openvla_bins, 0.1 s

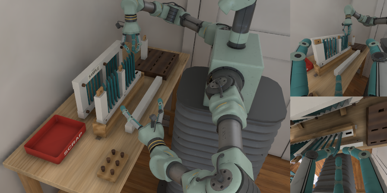R -65 -241 1348, 3 87 49, 92 -22 33, 24, tips 0 -20 147, 17 10 146, -17 10 147. L -13 62 981, -31 -63 71, 84 -53 -10, 142, tips 0 82 147, 71 -41 147, -71 -41 147. Base. Camera 847, 2 -79 -61

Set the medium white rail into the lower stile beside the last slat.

132 118 143 130 138 136 47 128 127 128 128 128 128 127 129 128 128 128 128 128 128 128 255 128 128 128 128 128 128 128 128 128 128 128 128
